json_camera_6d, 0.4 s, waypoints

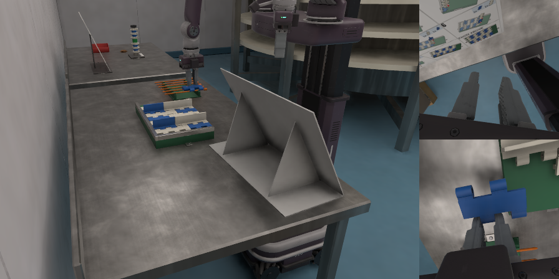R -74 -239 1414, 1 89 45, -93 18 -33, 18. L 216 -271 1018, 0 89 45, 13 -45 88, 30. Base. Camera 520, 0 -90 -44
{"right": {"position": [-0.074, -0.239, 1.414], "rotation": [0.379, 0.415, -0.827, -0.926, 0.182, -0.332], "gripper": 0.018}, "left": {"position": [0.216, -0.271, 1.018], "rotation": [-0.991, -0.058, 0.117, 0.131, -0.450, 0.884], "gripper": 0.030}, "base": [0.000, 0.000, 0.000]}

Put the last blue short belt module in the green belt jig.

{"right": {"position": [-0.116, -0.213, 1.360], "rotation": [0.378, 0.410, -0.830, -0.926, 0.176, -0.334], "gripper": 0.000}, "left": {"position": [0.215, -0.270, 1.017], "rotation": [-0.991, -0.058, 0.118, 0.131, -0.451, 0.883], "gripper": 0.030}, "base": [0.000, 0.000, 0.000]}
